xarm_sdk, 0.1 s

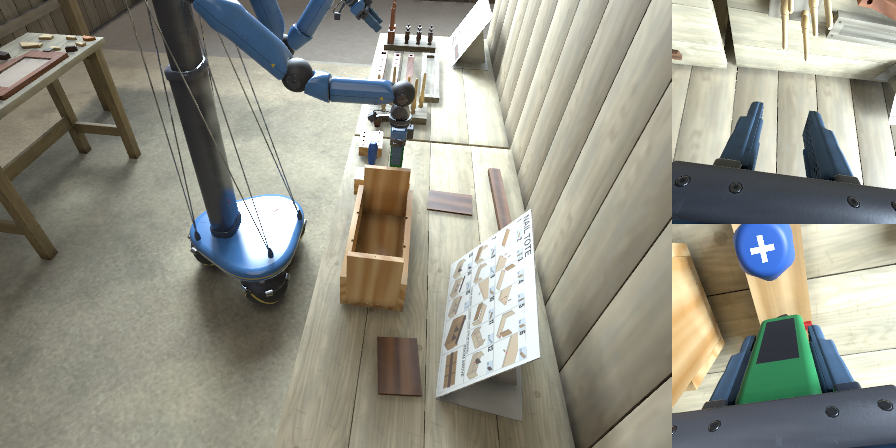R 667 -207 154, 1 1 -100, -2 100 0, 46. L 539 301 392, 69 13 -71, -6 99 12, 40. Base. Camera 675 -1414 993, -12 71 -69, 99 17 -1
right.set_servo_cartesian([667.2, -206.7, 153.7, 179.7, 0.3, -178.6])
right.set_gripper_position(417)
left.set_servo_cartesian([539.4, 300.8, 391.6, 170.1, 44.0, 176.4])
left.set_gripper_position(364)
base.move(0.0, 0.0, 0.0)

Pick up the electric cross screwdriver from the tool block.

right.set_servo_cartesian([667.4, -207.4, 174.4, 179.9, 0.2, -178.6])
right.set_gripper_position(330)
left.set_servo_cartesian([539.1, 300.4, 391.9, 170.1, 44.0, 176.3])
base.move(0.1, -0.1, 0.0)
